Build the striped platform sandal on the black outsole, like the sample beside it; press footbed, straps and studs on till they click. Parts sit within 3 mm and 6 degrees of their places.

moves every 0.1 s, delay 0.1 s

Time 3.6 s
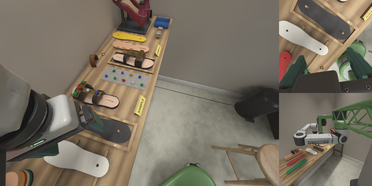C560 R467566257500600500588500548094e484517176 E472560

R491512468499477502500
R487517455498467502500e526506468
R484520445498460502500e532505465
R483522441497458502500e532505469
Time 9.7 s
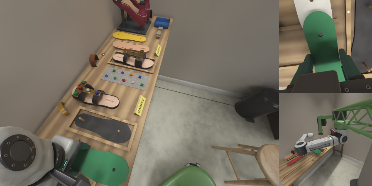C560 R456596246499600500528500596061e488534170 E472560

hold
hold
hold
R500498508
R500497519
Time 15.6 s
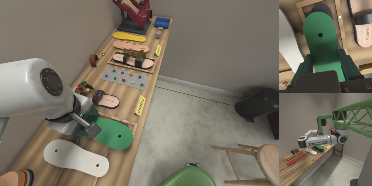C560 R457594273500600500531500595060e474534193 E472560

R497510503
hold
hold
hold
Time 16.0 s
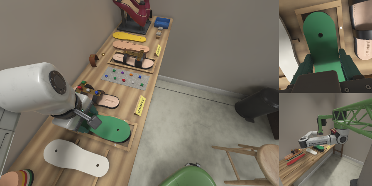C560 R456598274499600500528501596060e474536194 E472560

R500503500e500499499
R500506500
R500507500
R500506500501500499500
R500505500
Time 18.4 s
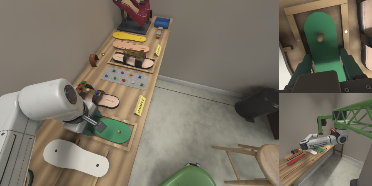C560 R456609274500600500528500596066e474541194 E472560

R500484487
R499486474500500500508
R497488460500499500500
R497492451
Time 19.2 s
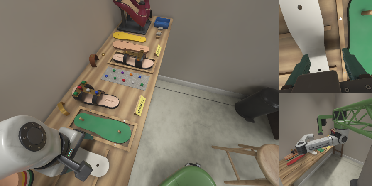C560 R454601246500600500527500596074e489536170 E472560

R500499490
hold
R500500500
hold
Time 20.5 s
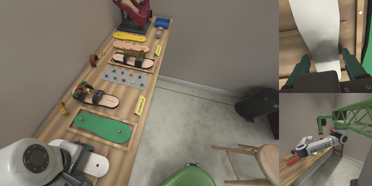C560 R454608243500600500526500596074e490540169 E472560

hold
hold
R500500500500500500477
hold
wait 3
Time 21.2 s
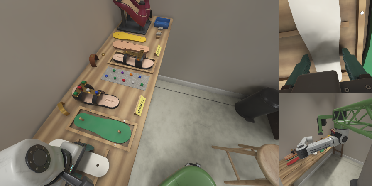C560 R454609243500600500526500596068e490540169 E472560

hold
hold
hold
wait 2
R500490500
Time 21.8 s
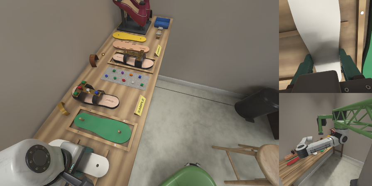C560 R454609243500600500526500596060e490540169 E472560

R500478501500503500500
R501463505500514500500e495475501
R501456510500528500500
R501463515500542500500
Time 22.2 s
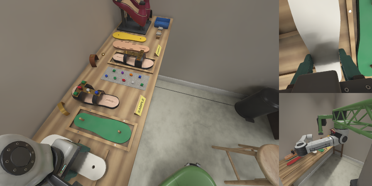C560 R454595245500600500545500589060e488532170 E472560

R501477518500551500500e489485512
R501488519500554500500e488491515
R501494519500555500500e489496514
R501499519500555501500e490498513
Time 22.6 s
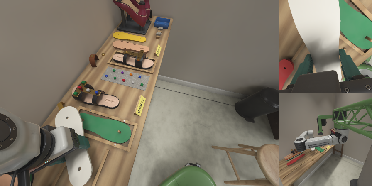C560 R454589253501600500594499533060e484528175 E472560

R501501519500555501500e490499514
R502503519500555500500e490502515
R501504519500555500500e490501516
R501506519500555500500e490503517
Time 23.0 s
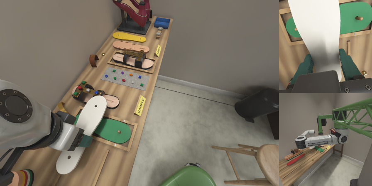C560 R455590261500600500590500455060e479528182 E472560

R501505519500555500500e491502515
R502505519500555500500e491503517
R502505519501555500500e493514515
R501507519501555500500e493517517
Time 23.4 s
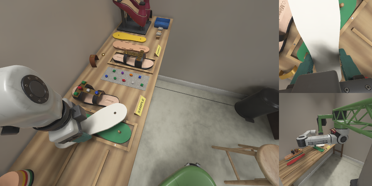C560 R455593269500600500530500405060e475531189 E472560

R501508518500552500500
R501511513500538500500
R501514507500523500500
R500510503500510500500
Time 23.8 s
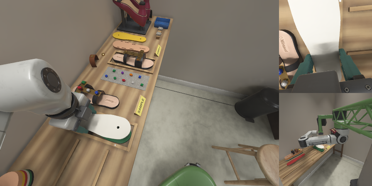C560 R456597274500600500474500403060e473535194 E472560

hold
R500500500
R501500500500500500500
R501500500
hold
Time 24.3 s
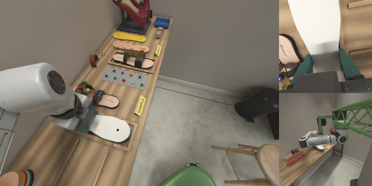C560 R456598275500600499472499404060e473535194 E472560

R500501500
R500504500500501500500
R500506500
R500506500
R500506500
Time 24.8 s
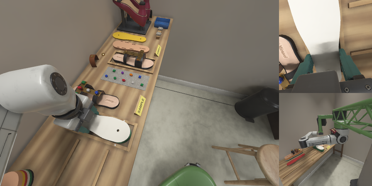C560 R456600275500600499471500404060e473537195 E472560

R500505500500499500500
R501506500
R501509500
R500512500
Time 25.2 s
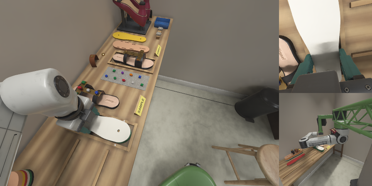C560 R456603275500600499472499404060e474538195 E472560

R500513500
R500510500
hold
hold
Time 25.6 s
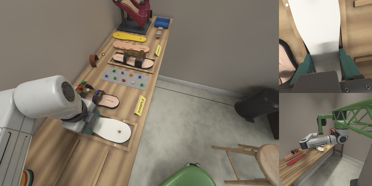C560 R456607275500600499471500404060e474541195 E472560

hold
R500500500500500500510
R500500500500500500508
hold
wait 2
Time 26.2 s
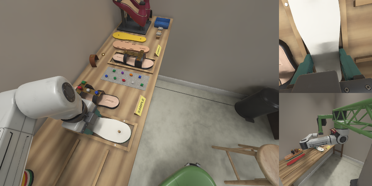C560 R456608275501600499472500404070e474541195 E472560

hold
hold
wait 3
R500492499
R499485496500498500500e500490496
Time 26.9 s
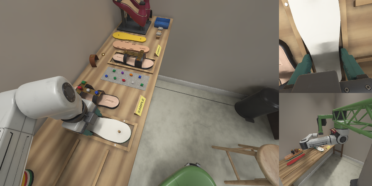C560 R456607275501600499472500404068e474541195 E472560

R493484483499490501500e503487489
R485488468498481501500e508489480
R479492454497472500500e514493470
R475496445496466500500e516496470
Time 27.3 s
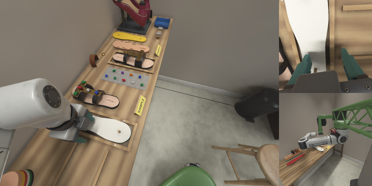C560 R450601263500600497496497400068e477536187 E472560

R473499440495464499500e517497471
R473499439496464499500e517495473
R474499440496463499500
R474499440496463498500
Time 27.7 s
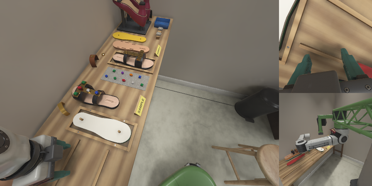C560 R439601237505600492548491413068e484535175 E472560

R474499441496464497500
R475499441496464497500
R476499445497465497500e506498493
R478499450498468497500e502497497
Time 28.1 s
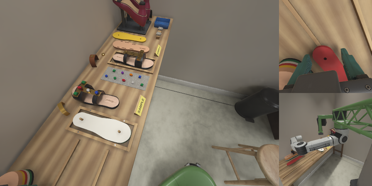C560 R429601213514599492585484449068e488535171 E472560

R484499462498477498500
R490500476498486499500
R495499490499493500500
R498500497
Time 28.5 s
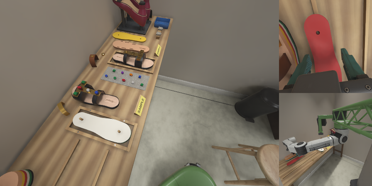C560 R424600201518598495594481472068e488534171 E472560

hold
hold
R500506501
R500513501
R500517501
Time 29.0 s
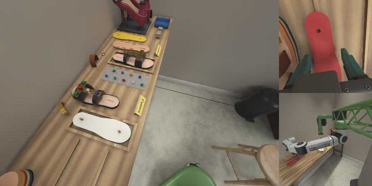C560 R423602201518598495594482472068e488536171 E472560

R501515501
R500511500
R500508500
hold
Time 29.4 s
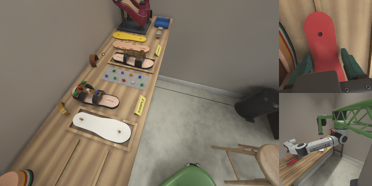C560 R423608202518598495594481472068e488539172 E472560

hold
R500499500499500500483
hold
hold
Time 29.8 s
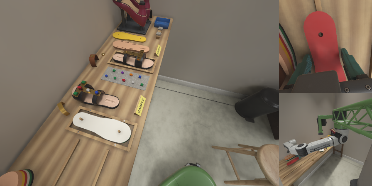C560 R423608202518598494594481472068e488539172 E472560

hold
hold
hold
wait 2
R501490501
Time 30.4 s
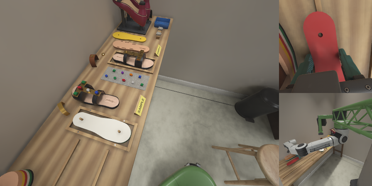C560 R423608202518598494594481472060e488539172 E472560

R502480504501498500500
R508473518501489501500e501487496
R515473535501479503500e502489495
R522479550500471505500e505495494
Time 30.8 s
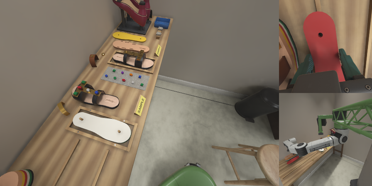C560 R426600207517598496597483482060e489535170 E472560

R526489558500465505500e501502499
R527495561500462505500
R526496562499462505500
R527496562498462505500
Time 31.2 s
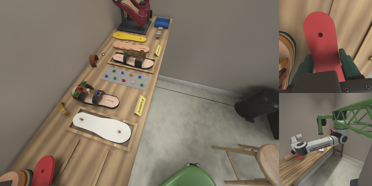C560 R436596231509600502595491531060e488536171 E472560

R527497562497462505500e483501522
R527497560497462505500e478498531
R527497559496462504500e476498536
R526499555496464503500e476500541
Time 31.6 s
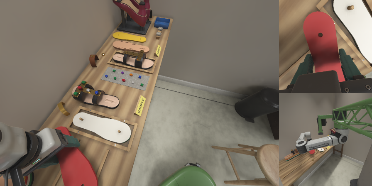C560 R447595256500600500565500576060e479536183 E472560

R523501549496468502500e478500543
R516507533497478501500
R508511517499488500500
R503509506500495500500
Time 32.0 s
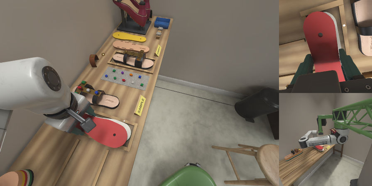C560 R455596274499600494531506595060e473538196 E472560

hold
hold
hold
R500502500
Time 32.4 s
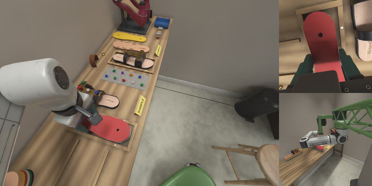C560 R456598275499600494529506596060e473538197 E472560

R501505500499500500500
R501507500
R500506499
R500505499
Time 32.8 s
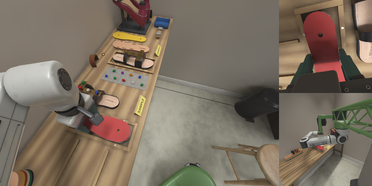C560 R456600275499600494529507596060e473540197 E472560

R500504499500501500500
R500505500
R500507500500500500500
R500509500
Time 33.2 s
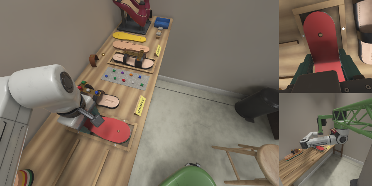C560 R456603274499600494529507595060e473541197 E472560

R500508500
R500504500
hold
hold
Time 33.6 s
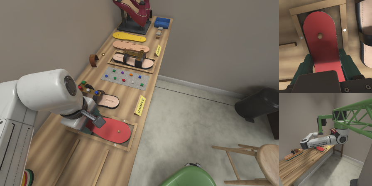C560 R456605274499600494529506595060e473542197 E472560

R500500500500500500510
R500500500500500500508
hold
hold
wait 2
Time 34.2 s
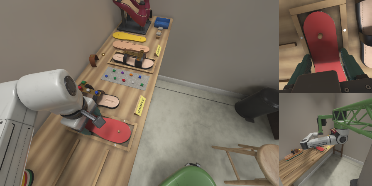C560 R456605274499600494529506595068e473542197 E472560

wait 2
R501492500
R501484502500504500506
R502479509501519500500e495483506
R504479517501535500500e494487511
